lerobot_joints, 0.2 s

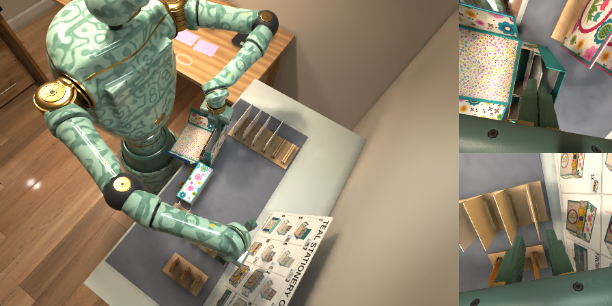R joints 94 21 -99 39 -114 101 76, 638 -269 960, -3 1 -100, 100 0 -3, 28. L joints 100 30 -107 127 106 -92 46, 355 97 947, 7 1 -100, 98 18 7, 0. Torso joints 342. Base. Camera 667 -402 1875, -20 41 -89, 83 55 7
{"right_j1.pos": 94.3, "right_j2.pos": 21.2, "right_j3.pos": -98.9, "right_j4.pos": 38.8, "right_j5.pos": -114.2, "right_j6.pos": 101.0, "right_j7.pos": 75.8, "right_grip.pos": 26, "left_j1.pos": 100.1, "left_j2.pos": 30.2, "left_j3.pos": -107.5, "left_j4.pos": 126.9, "left_j5.pos": 106.0, "left_j6.pos": -91.7, "left_j7.pos": 46.0, "left_grip.pos": 0, "t1.pos": 342.0, "forward.pos": 0.0, "left.pos": 0.0, "turn_left.pos": 0.0}

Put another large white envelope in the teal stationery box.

{"right_j1.pos": 94.3, "right_j2.pos": 21.2, "right_j3.pos": -98.9, "right_j4.pos": 38.9, "right_j5.pos": -114.2, "right_j6.pos": 101.0, "right_j7.pos": 75.9, "right_grip.pos": 26, "left_j1.pos": 98.2, "left_j2.pos": 30.0, "left_j3.pos": -108.3, "left_j4.pos": 126.4, "left_j5.pos": 103.2, "left_j6.pos": -91.0, "left_j7.pos": 46.1, "left_grip.pos": 0, "t1.pos": 342.0, "forward.pos": -0.1, "left.pos": -0.1, "turn_left.pos": 0.0}
